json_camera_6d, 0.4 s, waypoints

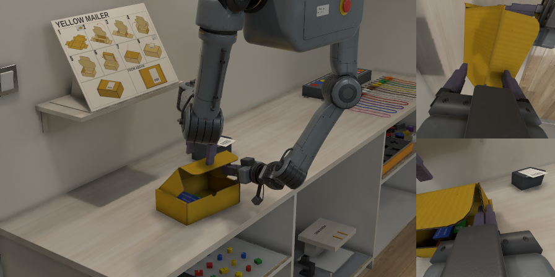R 62 101 2165, -70 -7 71, 70 -25 67, 6. L -25 52 2066, -9 90 44, 68 38 -63, 80. Base. Camera 969, -1 -94 -35
{"right": {"position": [0.062, 0.101, 2.165], "rotation": [-0.127, -0.967, -0.222, 0.700, -0.246, 0.671], "gripper": 0.006}, "left": {"position": [-0.025, 0.052, 2.066], "rotation": [0.726, -0.241, 0.644, 0.681, 0.375, -0.628], "gripper": 0.080}, "base": [0.000, 0.000, 0.000]}

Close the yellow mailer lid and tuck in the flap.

{"right": {"position": [0.063, 0.101, 2.164], "rotation": [-0.122, -0.967, -0.224, 0.698, -0.244, 0.673], "gripper": 0.022}, "left": {"position": [-0.025, 0.052, 2.066], "rotation": [0.724, -0.245, 0.644, 0.683, 0.377, -0.625], "gripper": 0.080}, "base": [0.000, 0.000, 0.000]}
